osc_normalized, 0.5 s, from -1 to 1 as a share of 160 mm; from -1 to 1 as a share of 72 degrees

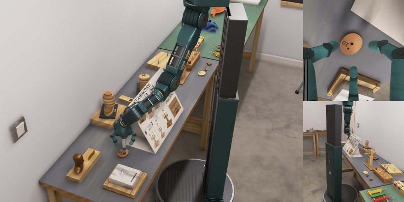R 414 346 58, -1 -1 -100, -94 35 0, 68, tips 0 -42 153, 37 21 153, -37 21 153. Base. Camera 183 1816 1409, 5 -81 -58, -100 -6 0

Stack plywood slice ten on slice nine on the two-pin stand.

[0.020, 0.000, -0.240, -0.001, -0.006, -0.009, 0.17, 0.000, 0.018, -0.006, -0.019, -0.013, -0.006, 0.020, -0.014, -0.006, 0.000, 0.000, 0.000]
